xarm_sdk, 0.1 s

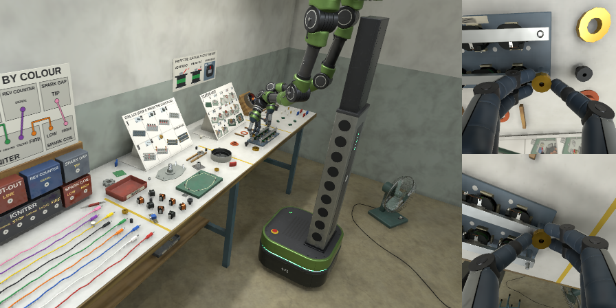R 430 -145 62, 0 -1 -100, 48 -88 1, 16, tips 0 -17 145, 12 15 146, -12 19 147. L 424 80 63, 0 -1 -100, 10 100 -1, 20, tips 0 23 146, 12 -13 147, -12 -15 146. Base. Camera -472 1907 914, 44 -78 -45, -84 -53 9
right.set_servo_cartesian([430.0, -145.1, 62.1, 179.6, 0.2, 28.5])
right.set_gripper_position(110)
right.move_thumb(0.0, -16.5, 145.0)
right.move_index(11.5, 15.1, 146.1)
right.move_middle(-11.5, 18.7, 146.7)
left.set_servo_cartesian([423.9, 80.1, 63.3, -179.4, 0.2, 174.3])
left.set_gripper_position(135)
left.move_thumb(0.0, 23.1, 145.8)
left.move_index(11.5, -13.2, 147.2)
left.move_middle(-11.5, -14.9, 146.2)
base.move(0.0, 0.0, 0.0)

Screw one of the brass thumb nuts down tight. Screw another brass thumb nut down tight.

right.set_servo_cartesian([428.6, -144.5, 62.5, 180.1, 0.3, -7.0])
right.set_gripper_position(10)
right.move_thumb(0.0, -9.6, 142.7)
right.move_index(11.5, 11.6, 145.0)
right.move_middle(-11.5, 10.9, 144.3)
left.set_servo_cartesian([423.7, 79.9, 63.7, -180.0, 0.3, 139.3])
left.set_gripper_position(15)
left.move_thumb(0.0, 14.0, 143.1)
left.move_index(11.5, -5.6, 144.5)
left.move_middle(-11.5, -9.5, 144.6)
base.move(-0.1, -0.1, 0.0)
